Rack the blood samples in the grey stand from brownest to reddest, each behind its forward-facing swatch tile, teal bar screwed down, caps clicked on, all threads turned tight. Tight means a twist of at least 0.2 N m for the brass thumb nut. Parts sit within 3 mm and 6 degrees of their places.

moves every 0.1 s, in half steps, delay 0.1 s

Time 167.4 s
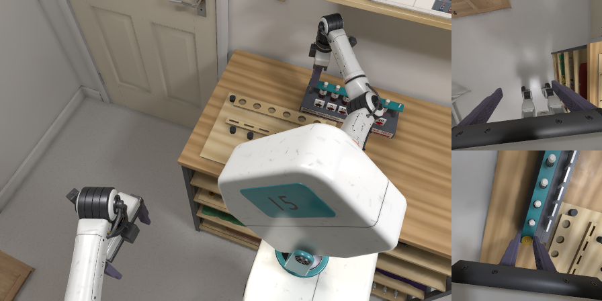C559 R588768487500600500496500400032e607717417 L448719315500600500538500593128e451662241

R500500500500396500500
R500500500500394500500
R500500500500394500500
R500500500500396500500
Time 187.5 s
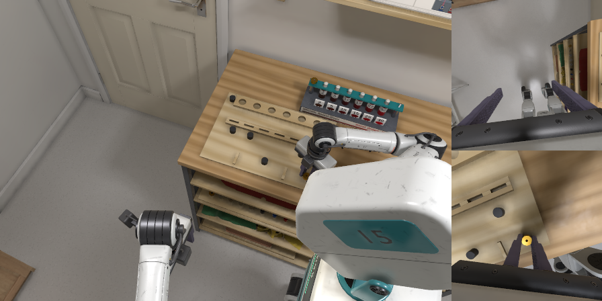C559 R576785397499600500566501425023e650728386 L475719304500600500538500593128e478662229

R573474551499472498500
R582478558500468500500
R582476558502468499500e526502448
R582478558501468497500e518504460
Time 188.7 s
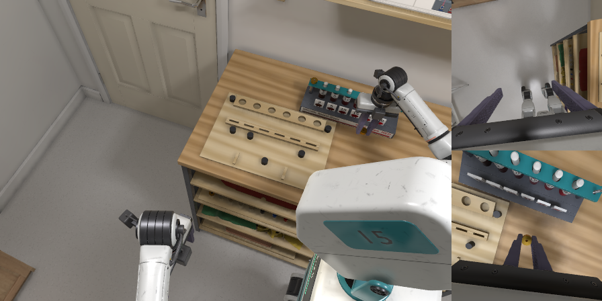C559 R627770433499600499599501485023e662722369 L475719304500600500538500593128e478662229

R580478559502466499500e496482525
R580478559501466497500e492486530
R580478559501468497500e489482536
R581482561501468497500e486480539
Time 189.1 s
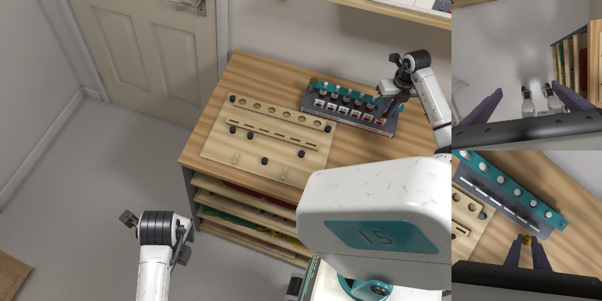C559 R647764447499600499599501514023e660719377 L475719304500600500538500593128e478662229

R580488559503468497500e482482545
R566498551503476497500e478492540
R551506537503486497500e481496532
R526506521501494497500
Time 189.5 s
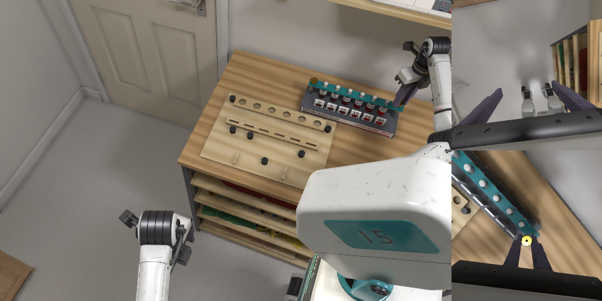C559 R662763457499600500595501531023e656716385 L475719304500600500538500593128e478662229

R507502508
hold
hold
R500500500
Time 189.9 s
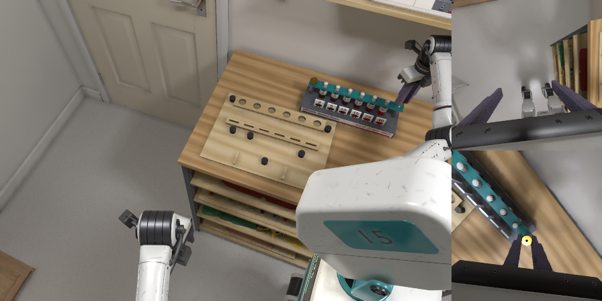C559 R663764458500600500595500532023e656716386 L475719304500600500538500593128e478662229

hold
R500502500
R500506500
R500508500
R500506500
R500506500
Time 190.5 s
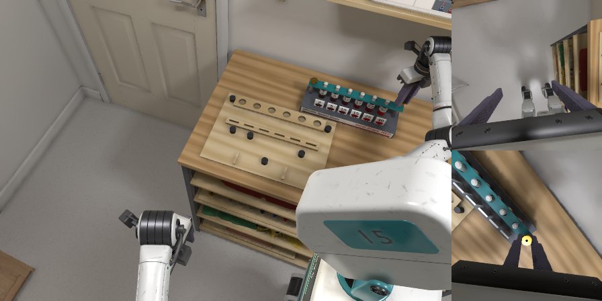C559 R663765458500600500595500532023e656716386 L475719304500600500538500593128e478662229

R500508500
hold
hold
hold
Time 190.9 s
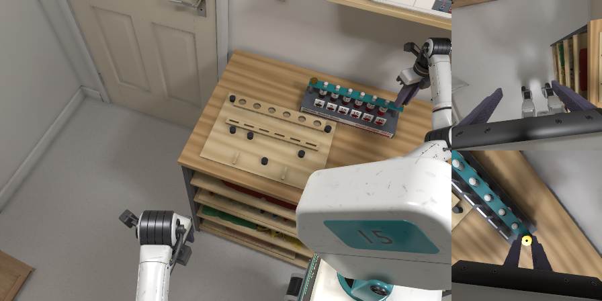C559 R663766458500600500595500532023e656716386 L475719304500600500538500593128e478662229

R500508500
R500516500500506500506
R500512500500544500500
R500502500500584500500
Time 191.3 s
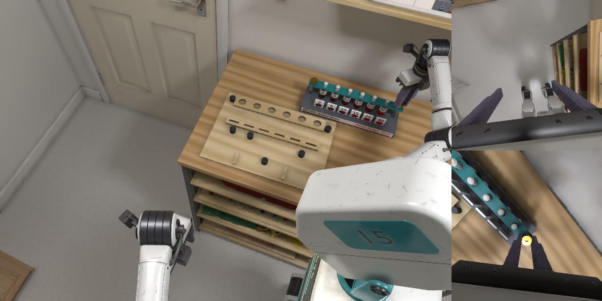C559 R663768458500600500597500526023e655718386 L475719304500600500538500593128e478662229

R500502500500602500500e487522505
R500502500500606500500
R500502500500608500500
R500502500500608500500
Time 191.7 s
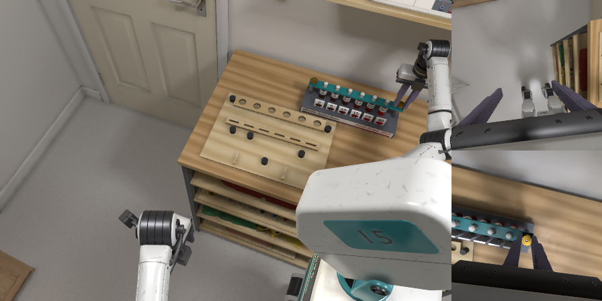C559 R663768458500600500587500451023e653722387 L475719304500600500538500593128e478662229

R500502500500606500500
R500502500500604500500
R500502500500604500500e491510505
R500502500500606500500e500500500
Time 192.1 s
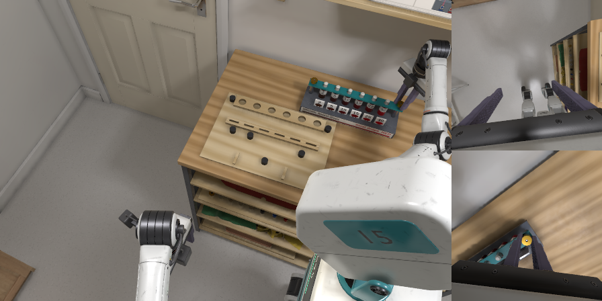C559 R663768458500600500525500403023e650724388 L475719304500600500538500593128e478662229

R500502500500606500500
R500502500500606500500e502500499
R500502500500606500500
R500502500498604501500e500500500
